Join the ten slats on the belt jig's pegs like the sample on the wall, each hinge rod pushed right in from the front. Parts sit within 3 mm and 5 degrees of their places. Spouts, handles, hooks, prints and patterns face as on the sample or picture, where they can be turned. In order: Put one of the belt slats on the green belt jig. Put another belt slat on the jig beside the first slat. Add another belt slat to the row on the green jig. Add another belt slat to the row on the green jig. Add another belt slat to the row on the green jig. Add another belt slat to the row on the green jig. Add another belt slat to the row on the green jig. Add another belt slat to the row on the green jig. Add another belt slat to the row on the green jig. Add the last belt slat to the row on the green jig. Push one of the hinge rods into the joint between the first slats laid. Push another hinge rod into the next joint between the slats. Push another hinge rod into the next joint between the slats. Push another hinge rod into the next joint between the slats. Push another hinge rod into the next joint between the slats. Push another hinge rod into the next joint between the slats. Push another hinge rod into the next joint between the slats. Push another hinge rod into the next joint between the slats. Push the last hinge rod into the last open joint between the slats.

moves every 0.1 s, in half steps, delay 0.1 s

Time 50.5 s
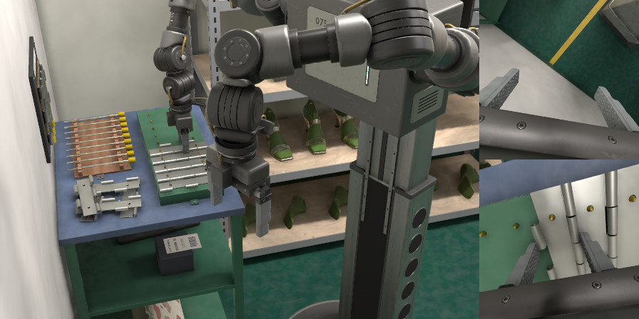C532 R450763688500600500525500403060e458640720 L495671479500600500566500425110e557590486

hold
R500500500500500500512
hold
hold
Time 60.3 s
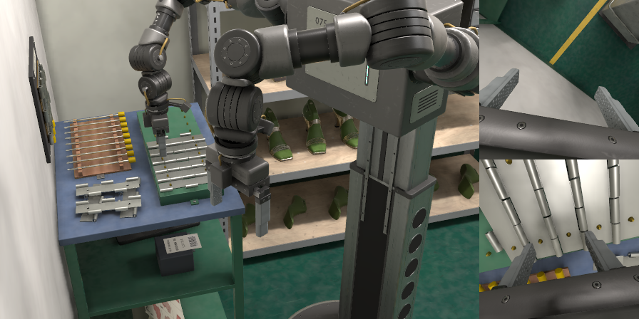C532 R433757672500600500522500403072e453643715 L495671479500600500566500425110e557590486

R429498365e433544397
R431500366500506500500
R431498368
R433500368500506500500
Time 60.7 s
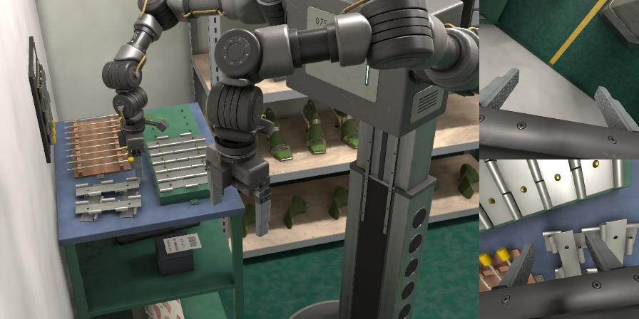C532 R419756646500600499518499402072e441652695 L495671479500600500566500425110e557590486

R440500382
R452502403502504502500
R469506439
R484510468
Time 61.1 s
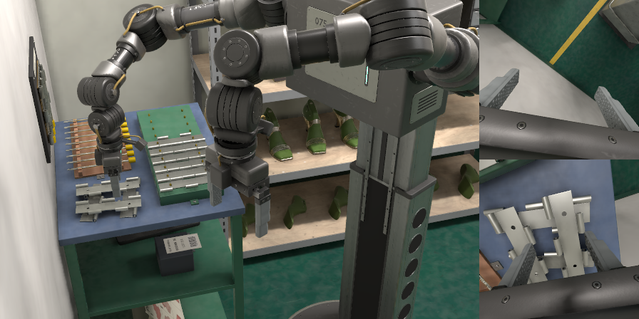C532 R408757623500600500516500401072e433658673 L495671479500600500566500425110e557590486

R494508491
hold
hold
R500500500
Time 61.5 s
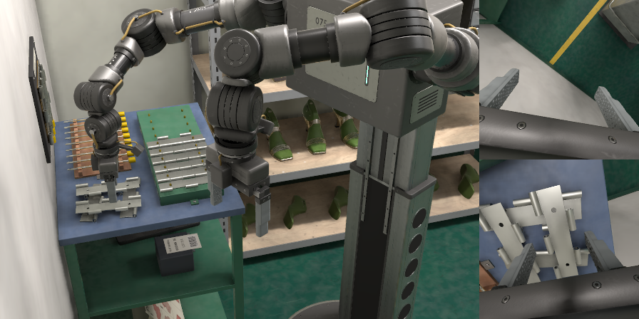C532 R407758621500600500516500401072e432660668 L495671479500600500566500425110e557590486

hold
hold
hold
R500504500
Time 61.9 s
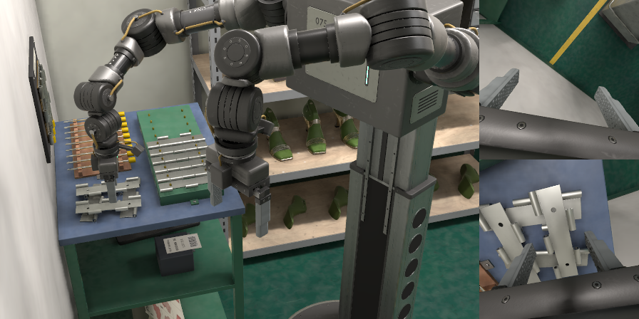C532 R407758621499600500516500401072e432660668 L495671479500600500566500425110e557590486

R500510500
R500524500e500506490
R500536500
R500540500
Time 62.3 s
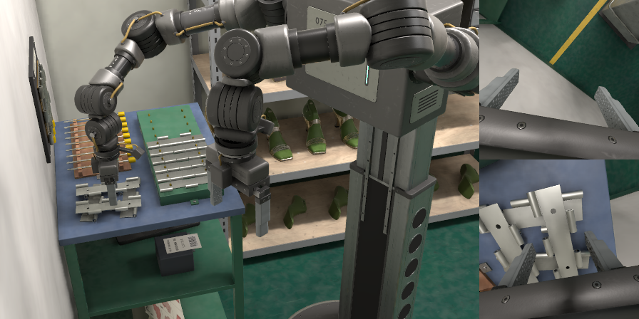C532 R406762621500600500516500401072e432661666 L495671479500600500566500425110e557590486

R500538500
R500526502
R500512500
R502504500
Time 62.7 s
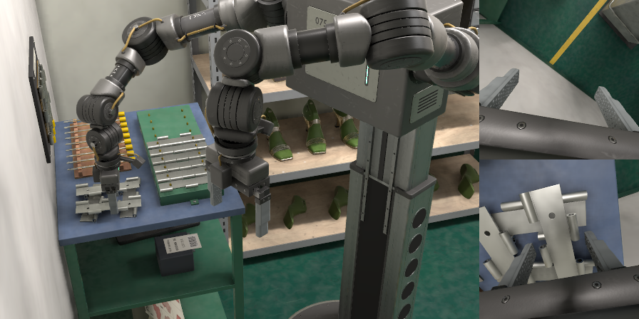C532 R406768621500600500516500401072e433664664 L495671479500600500566500425110e557590486

hold
hold
R500498500500500500476
hold
hold
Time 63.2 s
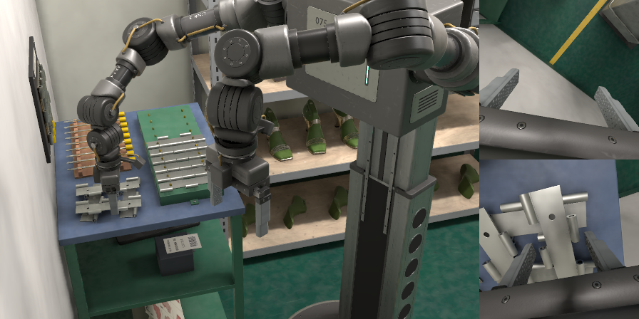C532 R407768621500600500516500401072e433665664 L495671479500600500566500425110e557590486

R500500500
hold
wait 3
R500492500
R500480500
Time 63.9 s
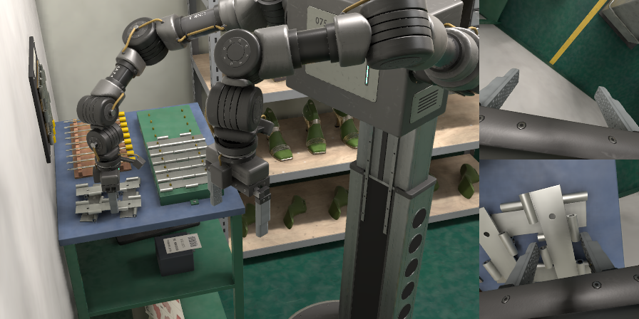C532 R407768621500600500516500401060e433664664 L495671479500600500566500425110e557590486

R500458502500498500500
R504442509500492500500
R511442529500472500500
R518458551500448500500
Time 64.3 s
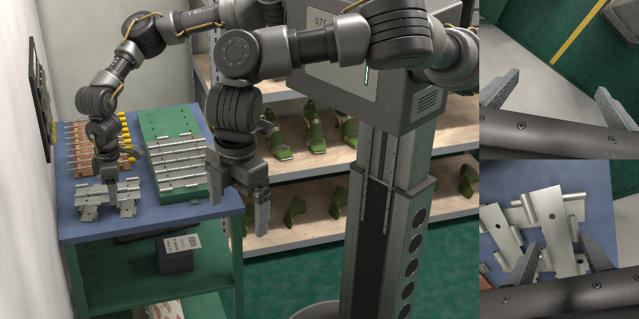C532 R407760622500600500519500402060e432661667 L495671479500600500566500425110e557590486

R526478575500420500500
R530492594500402500500e518470581
R534500603500394500500e525468587
R536500605500392500500e530466586
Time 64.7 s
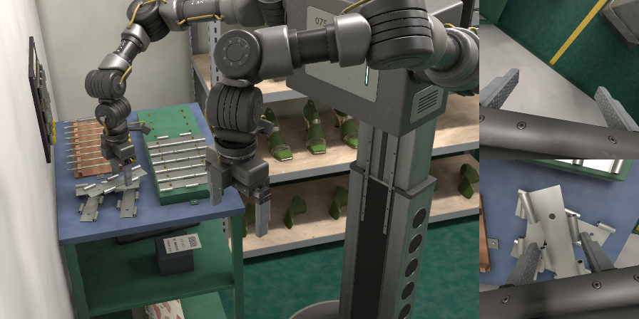C532 R412756638500600500569500428060e435655681 L495671479500600500566500425110e557590486

R536498605500390500500
R536496603500390500500
R536498603500390500500
R536498603500390500500
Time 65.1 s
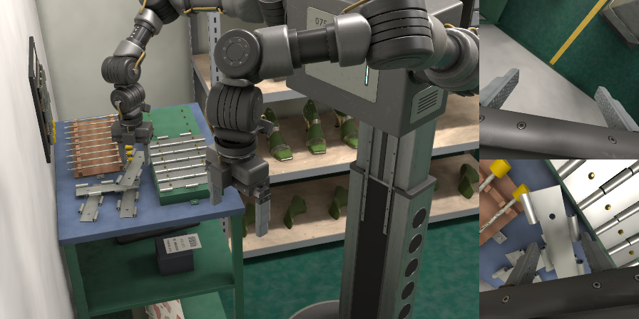C532 R419756658500600500600500495060e441648698 L495671479500600500566500425110e557590486

R534498605500390500500
R534498603500390500500
R534498603500390500500
R536498603500388500500
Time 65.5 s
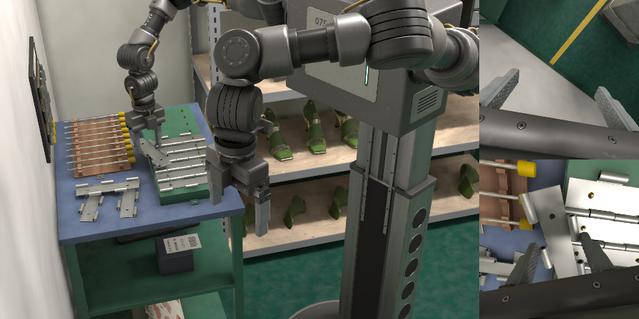C532 R426757682500600500569500573060e453642715 L495671479500600500566500425110e557590486

R536498603500388502500
R536498605500390502500
R532498594500402500500
R525498577500418500500e532482525 Le500500500
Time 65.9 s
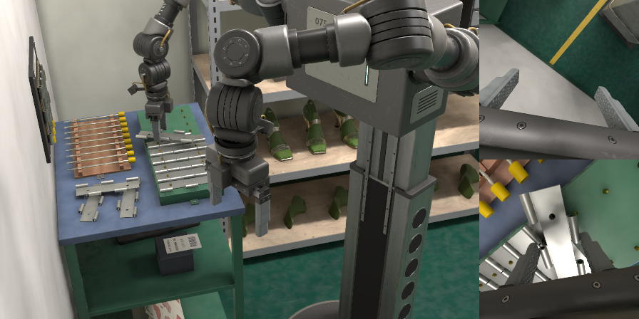C532 R432757700500600500510500600060e460637722 L495671479500600500566500425110e557590486

R517504548500444500500e518494514
R509508526500468500500
R504508509
R502504502
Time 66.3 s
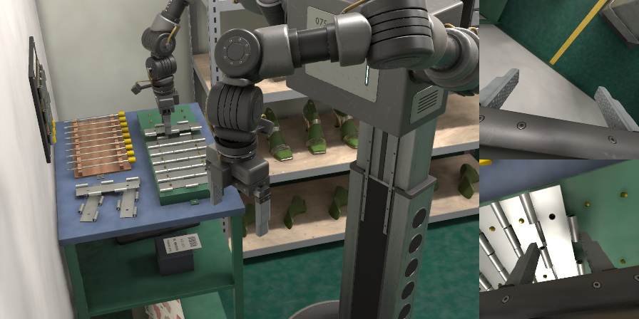C532 R435758709500600499475501597060e464635725 L495671479500600500566500425110e557590486

hold
hold
R502498500500498500500
hold
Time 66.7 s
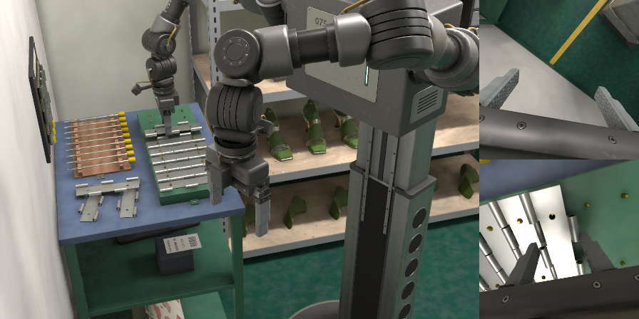C532 R435759709500600500475500597060e464635725 L495671479500600500566500425110e557590486

hold
R500498498
hold
hold
hold
R500496498
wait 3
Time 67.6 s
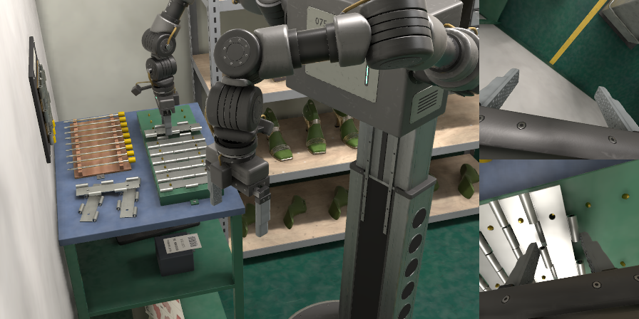C532 R435759709500600499474500597060e464635725 L495671479500600500566500425110e557590486

R502500500
R502502500
R502508500
R500510500
R500512500
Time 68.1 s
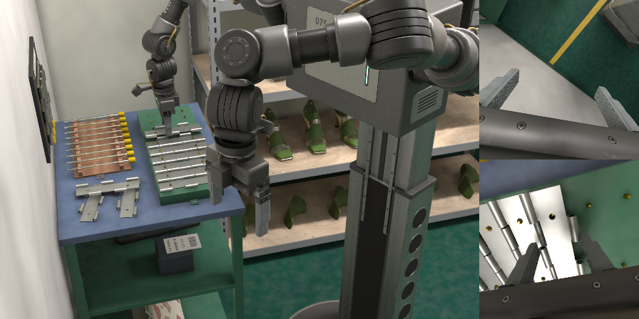C532 R435760709500600499474501597060e463636724 L495671479500600500566500425110e557590486

R502512500
R502510500
R502506498
hold
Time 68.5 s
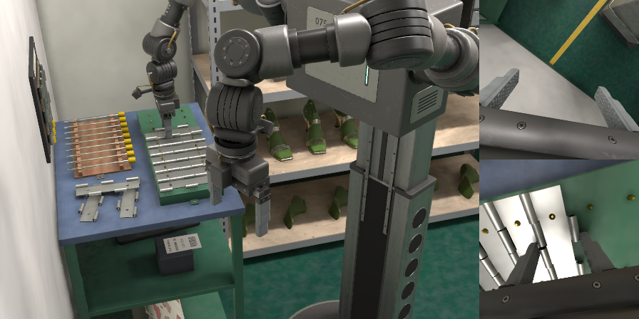C532 R435762709500600499474501597060e462637723 L495671479500600500566500425110e557590486

hold
hold
hold
hold
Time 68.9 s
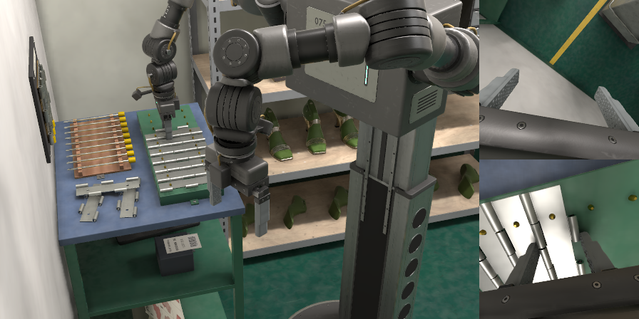C532 R435763709500600500474500597060e462637723 L495671479500600500566500425110e557590486

R502500500500500500512
hold
hold
R500498500
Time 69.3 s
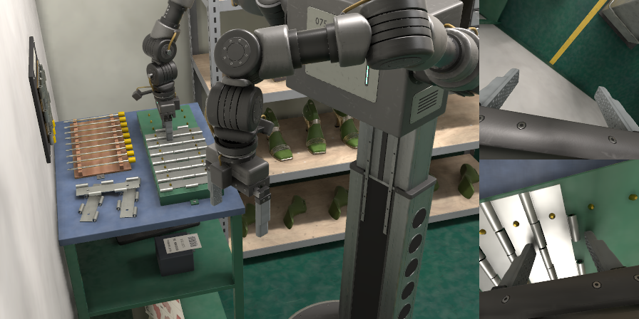C532 R435763709500600500474500597072e461638723 L495671479500600500566500425110e557590486

R500494500
R500488500
R497478495500506500500
R495470487500518500500
